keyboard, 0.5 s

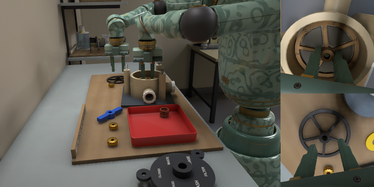R -113 301 1077, 1 100 0, 100 -1 -7, 38. L 26 282 863, 1 100 1, 100 -1 2, 23. Base. Camera 372, -1 37 93, 100 2 0

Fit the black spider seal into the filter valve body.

R> a2 f11 w3 L> d1 r11 x22
